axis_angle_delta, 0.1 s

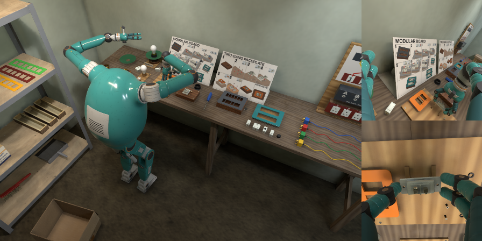R 476 -66 884, 1 0 -100, -100 -6 -1, 54, tips 0 -37 145, 12 34 147, -12 33 147. L 533 213 1163, 64 -76 -7, -70 -62 35, 126, tips 0 75 145, 12 -74 147, -12 -74 147. Base. Camera -862 -991 2171, 58 35 -73, 51 -86 0

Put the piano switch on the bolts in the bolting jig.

right position: 0.0 -0.1 0.6; gripper: 3.9; thumb: 0.0 0.6 -0.1; index: 0.0 -0.5 -0.1; middle: 0.0 -0.5 -0.1
left position: 0.0 0.0 0.0; thumb: 0.0 0.0 0.1; index: 0.0 0.0 0.0; middle: 0.0 0.0 0.0
base: 0.0 0.0 0.0
